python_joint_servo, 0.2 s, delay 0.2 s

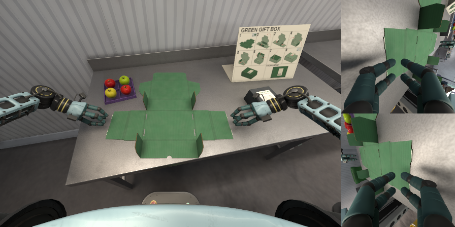R joints 44 70 -58 82 -54 74 -94, 456 -305 58, 0 73 -68, 0 -68 -73, 10, tips 19 -13 131, 19 13 131, -19 13 131, -19 -13 131. L joints 85 72 -111 80 -35 67 -105, 456 318 57, 0 -73 -68, 0 -68 73, 9, tips 19 13 131, 19 -13 131, -19 -13 131, -19 13 131. Torso joints 671. Base. Head 0 54. Camera 126 0 561, 59 0 -81, 0 -100 0
right.servo_j([0.764, 1.228, -1.010, 1.435, -0.937, 1.292, -1.646])
right.gripper.move(0.010)
right.move_thumb(0.019, -0.013, 0.131)
right.move_index(0.019, 0.013, 0.131)
right.move_middle(-0.019, 0.013, 0.131)
right.move_ring(-0.019, -0.013, 0.131)
left.servo_j([1.477, 1.260, -1.933, 1.402, -0.612, 1.172, -1.834])
left.gripper.move(0.009)
left.move_thumb(0.019, 0.013, 0.131)
left.move_index(0.019, -0.013, 0.131)
left.move_middle(-0.019, -0.013, 0.131)
left.move_ring(-0.019, 0.013, 0.131)
torso.move(0.671)
base.move(0.000, 0.000, 0.000)
head.move(0.002, 0.943)

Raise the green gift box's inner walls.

right.servo_j([0.761, 1.227, -1.010, 1.411, -0.938, 1.305, -1.666])
right.move_index(0.019, 0.013, 0.130)
left.servo_j([1.469, 1.261, -1.932, 1.380, -0.613, 1.187, -1.852])
left.gripper.move(0.010)
left.move_ring(-0.019, 0.014, 0.131)
